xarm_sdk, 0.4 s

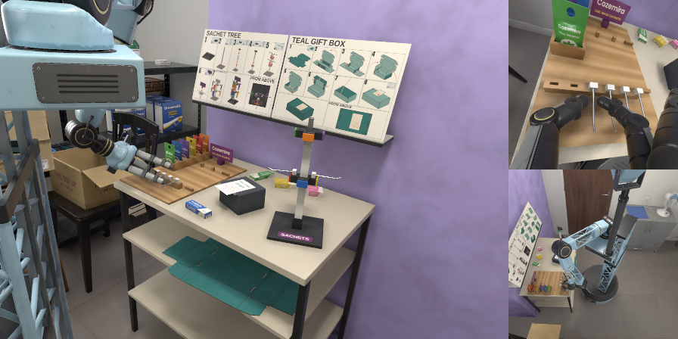R 241 514 43, 74 19 -65, 44 -86 25, 13, tips 0 -19 176, 30 125 157, 0 17 178, -30 125 156. Base. Camera 111 -694 552, 39 84 -37, 92 -39 7
arm.set_servo_cartesian([241.2, 513.5, 43.0, 158.8, -46.1, 42.3])
arm.set_gripper_position(70)
arm.move_thumb(0.0, -19.2, 176.0)
arm.move_index(30.3, 125.0, 156.8)
arm.move_middle(0.0, 16.6, 178.4)
arm.move_ring(-30.3, 125.1, 156.5)
base.move(0.0, 0.0, 0.0)

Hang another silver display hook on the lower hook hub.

arm.set_servo_cartesian([241.7, 513.3, 42.9, 158.9, -46.1, 42.3])
arm.set_gripper_position(17)
arm.move_thumb(0.0, -14.2, 176.0)
arm.move_index(30.3, 125.1, 156.8)
arm.move_middle(0.0, 10.6, 178.4)
